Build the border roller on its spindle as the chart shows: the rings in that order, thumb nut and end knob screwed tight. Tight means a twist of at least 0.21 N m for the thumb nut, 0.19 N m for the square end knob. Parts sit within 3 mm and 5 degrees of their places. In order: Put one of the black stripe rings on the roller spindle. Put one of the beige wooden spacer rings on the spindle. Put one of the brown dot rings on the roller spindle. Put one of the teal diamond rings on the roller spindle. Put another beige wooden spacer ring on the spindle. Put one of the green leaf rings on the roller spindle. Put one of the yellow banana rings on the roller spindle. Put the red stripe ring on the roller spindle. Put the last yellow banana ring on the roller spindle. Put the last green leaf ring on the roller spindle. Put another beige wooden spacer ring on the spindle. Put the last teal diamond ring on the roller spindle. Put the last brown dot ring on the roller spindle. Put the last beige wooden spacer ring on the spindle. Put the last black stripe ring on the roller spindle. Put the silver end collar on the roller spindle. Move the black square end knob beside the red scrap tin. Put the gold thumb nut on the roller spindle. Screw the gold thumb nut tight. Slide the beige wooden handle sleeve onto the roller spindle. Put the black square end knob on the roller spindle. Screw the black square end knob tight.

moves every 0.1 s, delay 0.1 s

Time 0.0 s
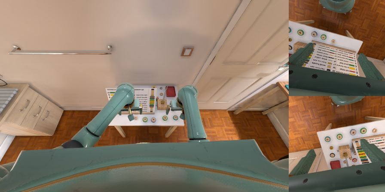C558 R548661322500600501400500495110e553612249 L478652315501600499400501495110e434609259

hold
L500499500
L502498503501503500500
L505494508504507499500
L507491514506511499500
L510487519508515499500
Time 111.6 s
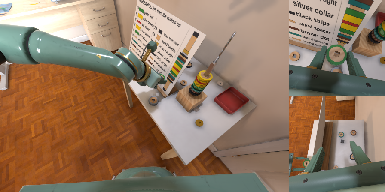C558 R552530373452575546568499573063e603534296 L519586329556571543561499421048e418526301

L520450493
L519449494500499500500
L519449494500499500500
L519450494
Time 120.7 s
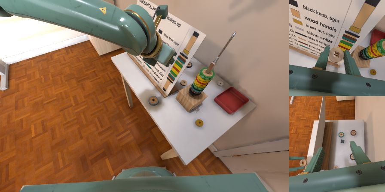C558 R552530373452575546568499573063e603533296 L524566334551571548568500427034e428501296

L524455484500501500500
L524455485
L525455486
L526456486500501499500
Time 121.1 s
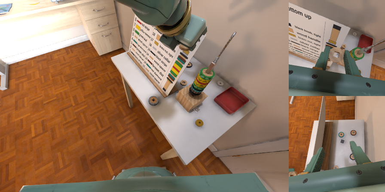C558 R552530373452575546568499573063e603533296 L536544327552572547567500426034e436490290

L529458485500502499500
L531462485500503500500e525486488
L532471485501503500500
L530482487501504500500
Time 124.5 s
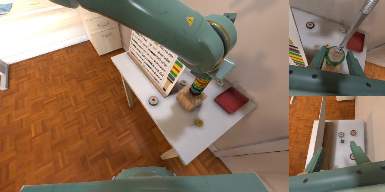C558 R552530373452575546568499573063e603533296 L554568318555571543562500422048e457498293

L477488496498501502500
L468486502498501503500
L459489511497502504500
L454493519497502504500
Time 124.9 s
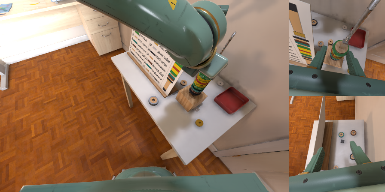C558 R552530373452575546568499573063e603533296 L543564319554574541561500421048e444494292

L452497523498502503500
L452500523
L452502523499501501500e456508499
L452504522499501501500
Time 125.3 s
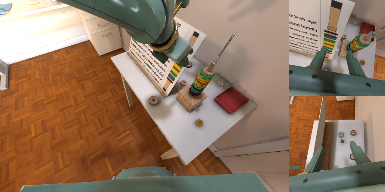C558 R552530373452575546568499573063e603534296 L520563330552577537558500419048e425496293

L452504521500501500500
L452504520500501500500
L457504518
L465503515501500500500
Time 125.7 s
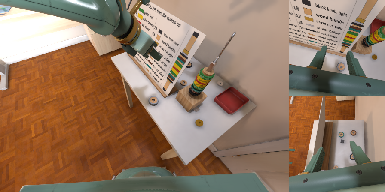C558 R552530373452575546568499573063e603534296 L501565338553577536557499418048e407503290

L475502511e482508494
L483502507500500500500e488504495
L491501503
hold
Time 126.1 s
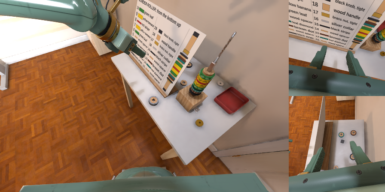C558 R552530373452575546568499573063e603533296 L492566342553576537557500418048e400506288

hold
hold
R500502500 L500501500e499508502
R500508500e502505501 L500507500e494523506
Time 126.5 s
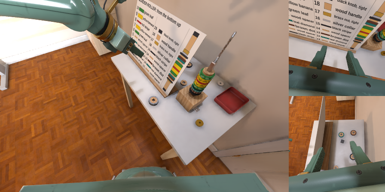C558 R552530373452575546568499573063e603534296 L492566342553576537557500418048e400507289

R500515501499500500500e506509501 L500515501499500500500e491536509
R500521501e508515502 L500521501e491543511
R500526501e510520502 L500527500e492546512
R500525501e509521502 L500526500e493542511
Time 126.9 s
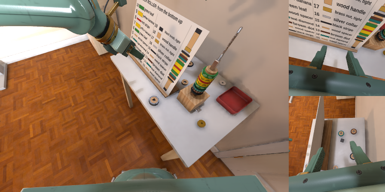C558 R552532371452575545568500573063e606534294 L493568339553577536557499418048e397519290

R500521499e507520503 L500522499e495536510
R500518499e506518504 L500518500500500500500e496529509
R500518499e506519504 L500519500e496528509
R500519500e506520505 L500520500e496529509
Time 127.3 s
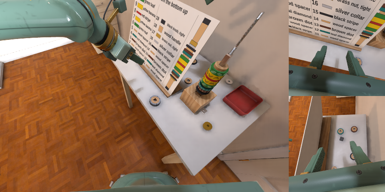C558 R552532365452575545568499573063e609532289 L493568333553577536557499418048e395522288

R500521499e506521505 L501521499e496532510
R500520499e506521505 L501520499e497531510
R500519499e505521505 L500520499e497530510
R500519498e506521504 L500519499e497530509
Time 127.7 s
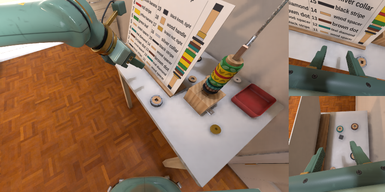C558 R553531360452575545568499573063e612533286 L493567328553577536557499418048e394527287

R500518498e505519504 L500518499e498528509
R500515498e505518504 L500517498e498527509
R500512498e505517505 L500514498e498526509
R500508498e504513504 L501508498501500500500e499522508
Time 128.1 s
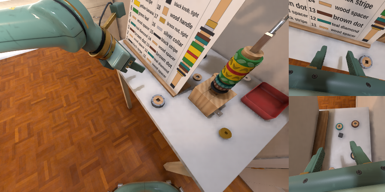C558 R553530354452575545568499573063e615532282 L493566322553577536557499418048e393529285

R500501497 Le500513505
R500497497501500500500 L500498498
hold
hold
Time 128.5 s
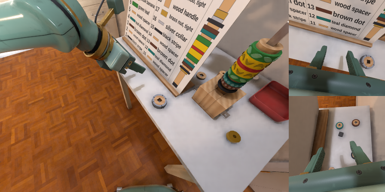C558 R553526351452575546568499573063e616529280 L493563320553576537557500418048e393529284

hold
R501506499500502501500
R502512497502505503500
R503521497504508504500
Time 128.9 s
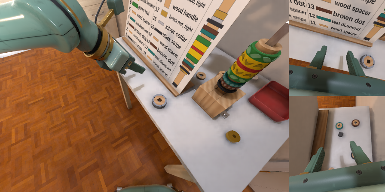C558 R554529351452573548571499571063e617532278 L493563320553576537557500418048e393529284

R504528497505511505500
R504535497507513506500
R504540497509514506500
R502542498511514507500
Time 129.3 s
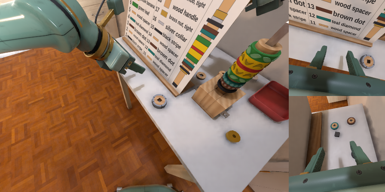C558 R555542350456565562581499559063e624542268 L493563320553576537557500418048e393529284

R499541502512511508500
R490535510513503508500
R480527519513496508500e494525498
R471515528508489506500
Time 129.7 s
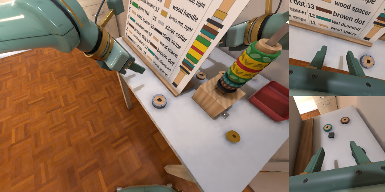C558 R552558353456547576587500550063e625553262 L493563320553576537557500418048e393529284

R465506535503485502500
R463503540497486497500
R463503540493488494500
R463504539490491491500
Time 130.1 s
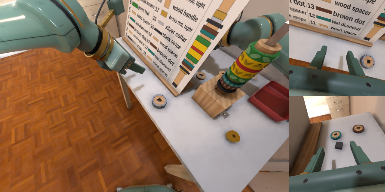C558 R538562368442546567576500565063e611556280 L493563320553576537557500418048e393529284

R464506538488494488500
R469506532489496488500
R477507524491497490500
R485507516494499493500
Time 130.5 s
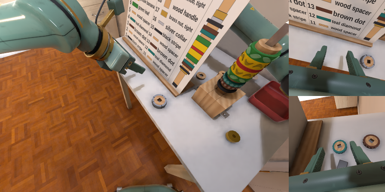C558 R523567385446566552569500572063e590547296 L493563320553576537557500418048e393529284

R491506509496500495500
R496503504
hold
hold
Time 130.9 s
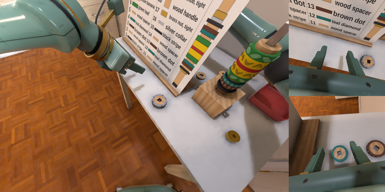C558 R521569387449570549569500572063e585545299 L493563320553576537557500418048e393529284

hold
hold
R500507499
R500516499
R500520499
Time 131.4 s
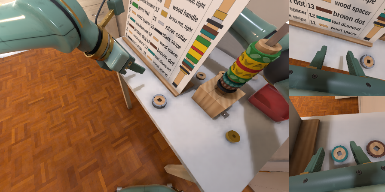C558 R521573387449571549569500572063e585547299 L493563320553576537557500418048e393529284

R499518499
R499513499
R500507500
hold
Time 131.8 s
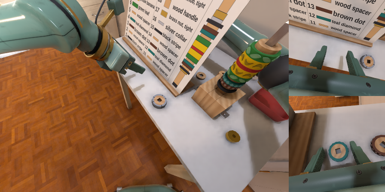C558 R520578387449570549569500572063e584550298 L493563320553576537557500418048e393529284

R500500499
R500500499500500500460
R500500499500500500460
R500500499500500500460
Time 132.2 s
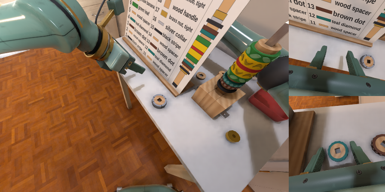C558 R520579387449570549569499572049e584550298 L493563320553576537557500418048e393529284

R500500499500500500490
R500499499500500500490
R500496499500500500490
R500492499
R501483497500498500500
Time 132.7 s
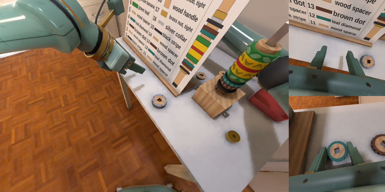C558 R520577387449570549569499572049e585550298 L493563320553576537557500418048e393529284

R503475494500497500500
R506466491500496500500
R508461487499494500500
R509455484499492500500
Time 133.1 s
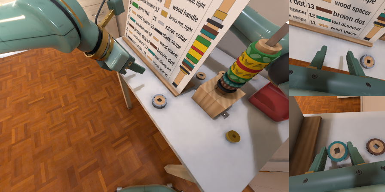C558 R523565384446571546565500576049e589543298 L493563320553576537557500418048e393529284

R511452482500491500500
R512451480500490500500
R512452479500490500500
R512453477500490501500
